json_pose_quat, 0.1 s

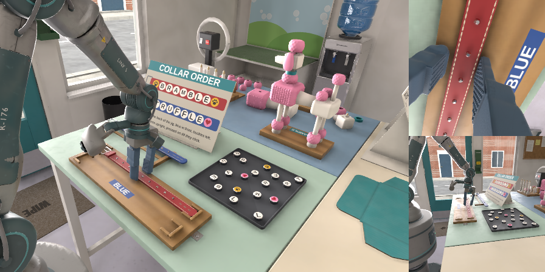R 414 130 849, -15 0 -99, -99 0 15, 33. Base. Camera 44 -446 1370, 66 56 -50, 66 -75 4
{"arm": {"position": [0.414, 0.130, 0.849], "rotation": [0.051, 0.706, -0.704, -0.053], "gripper": 0.033}, "base": [0.000, 0.000, 0.000]}

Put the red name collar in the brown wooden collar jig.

{"arm": {"position": [0.418, 0.137, 0.869], "gripper": 0.035}}
